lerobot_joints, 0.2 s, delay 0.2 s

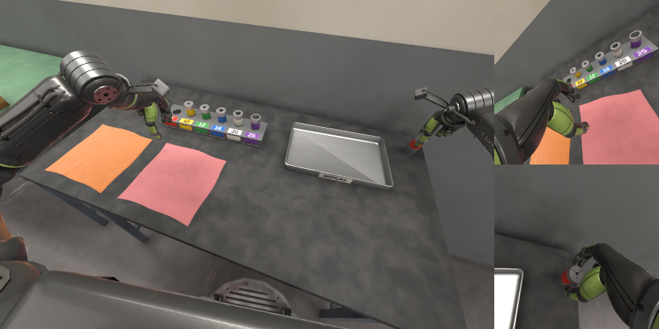R joints 73 45 -67 51 -131 61 -136, 661 -485 77, 1 -1 -100, 82 -57 1, 54, tips 15 12 124, 24 81 125, 6 81 125, -10 40 66, -21 39 60. L joints 52 66 -37 120 56 -88 47, 471 315 176, 0 1 -100, -100 -10 0, 53, tips 15 -13 125, 24 -80 126, 7 -81 125, -10 -41 66, -22 -39 60. Torso joints 429. Base. Head 10 52. Camera 98 12 541, 60 10 -79, 17 -99 0
{"right_j1.pos": 72.9, "right_j2.pos": 45.2, "right_j3.pos": -67.1, "right_j4.pos": 50.6, "right_j5.pos": -131.4, "right_j6.pos": 61.5, "right_j7.pos": -135.7, "right_grip.pos": 56, "right_thumb_x.pos": 15.3, "right_thumb_y.pos": 12.3, "right_thumb_z.pos": 124.4, "right_index_x.pos": 23.6, "right_index_y.pos": 80.6, "right_index_z.pos": 125.5, "right_middle_x.pos": 6.4, "right_middle_y.pos": 81.1, "right_middle_z.pos": 125.2, "right_ring_x.pos": -9.7, "right_ring_y.pos": 40.1, "right_ring_z.pos": 66.4, "right_little_x.pos": -21.3, "right_little_y.pos": 39.0, "right_little_z.pos": 59.8, "left_j1.pos": 52.0, "left_j2.pos": 65.7, "left_j3.pos": -37.3, "left_j4.pos": 120.5, "left_j5.pos": 56.4, "left_j6.pos": -87.8, "left_j7.pos": 47.3, "left_grip.pos": 55, "left_thumb_x.pos": 15.3, "left_thumb_y.pos": -12.9, "left_thumb_z.pos": 124.5, "left_index_x.pos": 23.8, "left_index_y.pos": -80.3, "left_index_z.pos": 125.7, "left_middle_x.pos": 6.6, "left_middle_y.pos": -80.8, "left_middle_z.pos": 125.5, "left_ring_x.pos": -10.2, "left_ring_y.pos": -40.6, "left_ring_z.pos": 66.3, "left_little_x.pos": -21.7, "left_little_y.pos": -39.2, "left_little_z.pos": 59.5, "t1.pos": 429.4, "forward.pos": 0.0, "left.pos": 0.0, "turn_left.pos": 0.0, "pan.pos": 9.6, "tilt.pos": 52.0}

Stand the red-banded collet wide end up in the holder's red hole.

{"right_j1.pos": 72.4, "right_j2.pos": 45.1, "right_j3.pos": -67.2, "right_j4.pos": 50.4, "right_j5.pos": -131.5, "right_j6.pos": 60.8, "right_j7.pos": -135.4, "right_grip.pos": 22, "right_thumb_x.pos": 15.3, "right_thumb_y.pos": 30.2, "right_thumb_z.pos": 124.4, "right_index_x.pos": 23.6, "right_index_y.pos": 67.0, "right_index_z.pos": 125.5, "right_middle_x.pos": 6.4, "right_middle_y.pos": 62.5, "right_middle_z.pos": 125.2, "right_ring_x.pos": -9.8, "right_ring_y.pos": 40.1, "right_ring_z.pos": 66.4, "right_little_x.pos": -21.0, "right_little_y.pos": 39.0, "right_little_z.pos": 59.9, "left_j1.pos": 52.0, "left_j2.pos": 65.7, "left_j3.pos": -37.3, "left_j4.pos": 120.5, "left_j5.pos": 56.4, "left_j6.pos": -87.7, "left_j7.pos": 47.3, "left_grip.pos": 55, "left_thumb_x.pos": 15.4, "left_thumb_y.pos": -13.0, "left_thumb_z.pos": 124.6, "left_index_x.pos": 23.6, "left_index_y.pos": -80.9, "left_index_z.pos": 125.7, "left_middle_x.pos": 6.6, "left_middle_y.pos": -80.8, "left_middle_z.pos": 125.4, "left_ring_x.pos": -10.2, "left_ring_y.pos": -40.6, "left_ring_z.pos": 66.4, "left_little_x.pos": -21.7, "left_little_y.pos": -39.5, "left_little_z.pos": 58.9, "t1.pos": 429.4, "forward.pos": 0.0, "left.pos": 0.1, "turn_left.pos": 0.0, "pan.pos": 9.6, "tilt.pos": 52.0}
